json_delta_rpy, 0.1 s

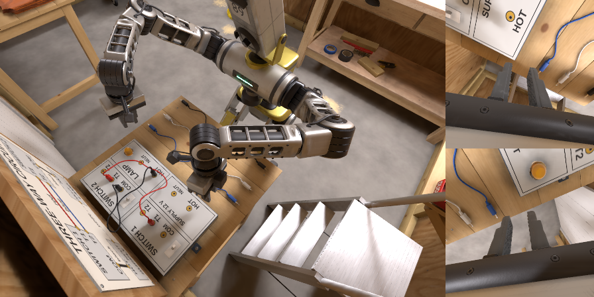R 505 -162 139, 7 -13 -99, 98 -17 9, 24. L 505 194 140, 10 15 -98, -97 -22 -13, 24. Base. Camera 649 340 737, -40 -31 -86, -66 75 4

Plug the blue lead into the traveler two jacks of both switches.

{"right": {"position": {"x": -9.0, "y": -0.9, "z": -2.5}, "rotation": {"roll": -3.5, "pitch": 1.0, "yaw": 0.8}}, "left": {"position": {"x": -8.5, "y": 2.9, "z": -2.2}, "rotation": {"roll": 3.4, "pitch": 1.1, "yaw": -1.3}}}
